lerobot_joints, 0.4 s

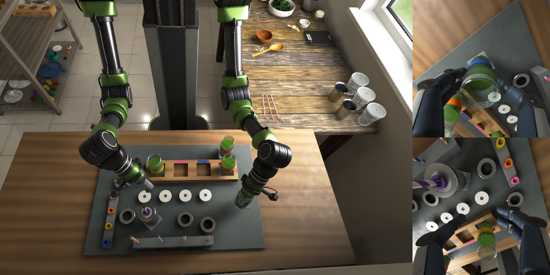R joints -7 26 97 34 -97 134, 616 -97 1014, 0 0 -100, -42 -91 -1, 55, tips 0 -36 145, 12 36 147, -12 36 146. L joints 11 26 91 30 -89 136, 649 280 981, 0 0 -100, 77 -64 0, 47, tips 0 31 144, 12 -33 146, -12 -33 146. Torso joints 664. Base. Camera 890 77 1808, -50 7 -86, 4 100 6
{"right_j1.pos": -6.5, "right_j2.pos": 25.7, "right_j3.pos": 97.3, "right_j4.pos": 33.8, "right_j5.pos": -97.3, "right_j6.pos": 133.7, "right_grip.pos": 44, "right_thumb_x.pos": 0.0, "right_thumb_y.pos": -36.5, "right_thumb_z.pos": 145.5, "right_index_x.pos": 11.5, "right_index_y.pos": 35.6, "right_index_z.pos": 146.6, "right_middle_x.pos": -11.5, "right_middle_y.pos": 35.6, "right_middle_z.pos": 146.5, "left_j1.pos": 11.5, "left_j2.pos": 26.0, "left_j3.pos": 90.9, "left_j4.pos": 30.2, "left_j5.pos": -89.1, "left_j6.pos": 135.8, "left_grip.pos": 37, "left_thumb_x.pos": 0.0, "left_thumb_y.pos": 31.3, "left_thumb_z.pos": 144.3, "left_index_x.pos": 11.5, "left_index_y.pos": -32.9, "left_index_z.pos": 146.4, "left_middle_x.pos": -11.5, "left_middle_y.pos": -32.6, "left_middle_z.pos": 146.4, "t1.pos": 663.6, "forward.pos": 0.0, "left.pos": 0.0, "turn_left.pos": 0.0}

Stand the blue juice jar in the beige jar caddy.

{"right_j1.pos": -6.5, "right_j2.pos": 25.6, "right_j3.pos": 97.5, "right_j4.pos": 33.8, "right_j5.pos": -97.4, "right_j6.pos": 133.8, "right_grip.pos": 43, "right_thumb_x.pos": 0.0, "right_thumb_y.pos": -36.2, "right_thumb_z.pos": 145.8, "right_index_x.pos": 11.5, "right_index_y.pos": 35.3, "right_index_z.pos": 146.5, "right_middle_x.pos": -11.5, "right_middle_y.pos": 35.3, "right_middle_z.pos": 146.4, "left_j1.pos": 0.8, "left_j2.pos": 23.8, "left_j3.pos": 98.4, "left_j4.pos": 24.9, "left_j5.pos": -89.4, "left_j6.pos": 146.5, "left_grip.pos": 25, "left_thumb_x.pos": 0.0, "left_thumb_y.pos": 6.9, "left_thumb_z.pos": 136.7, "left_index_x.pos": 11.5, "left_index_y.pos": -10.9, "left_index_z.pos": 140.4, "left_middle_x.pos": -11.5, "left_middle_y.pos": -10.7, "left_middle_z.pos": 140.4, "t1.pos": 663.7, "forward.pos": -0.2, "left.pos": -0.1, "turn_left.pos": 0.0}
